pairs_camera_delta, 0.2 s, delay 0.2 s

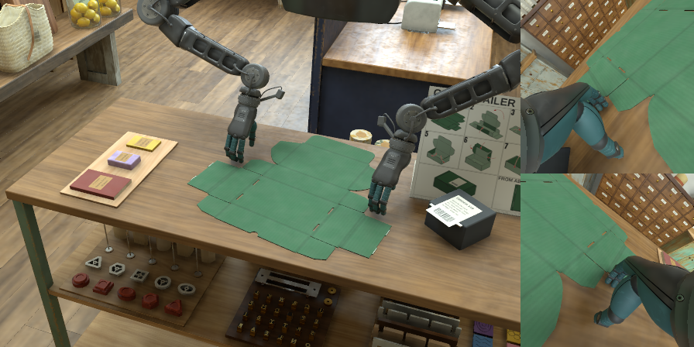R -43 -68 1708, 3 72 70, -46 63 -63, 62, tips 15 9 125, 21 85 126, 4 86 125, -12 86 122. L 327 61 1521, 12 75 65, 61 -58 54, 83, tips 15 2 125, 21 -96 125, 4 -96 125, -12 -96 122. Base. Camera 1776, 1 -82 -57

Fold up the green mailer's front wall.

R: position x=+0 y=+1 z=+2 rotation rx=-0.1 ry=+0.0 rz=+0.0 grip=+1 thumb thumb_x=+0 thumb_y=+0 thumb_z=+0 index index_x=+0 index_y=+0 index_z=+0 middle middle_x=+0 middle_y=+0 middle_z=+0 ring ring_x=+0 ring_y=+0 ring_z=+0 | L: position x=+0 y=+5 z=+3 rotation rx=-0.1 ry=+0.0 rz=+0.1 grip=+1 thumb thumb_x=+0 thumb_y=+1 thumb_z=+0 index index_x=+0 index_y=+0 index_z=+0 middle middle_x=+0 middle_y=+0 middle_z=+0 ring ring_x=+0 ring_y=+0 ring_z=+0 | base forward=+0 left=+0 turn_left=+0.0
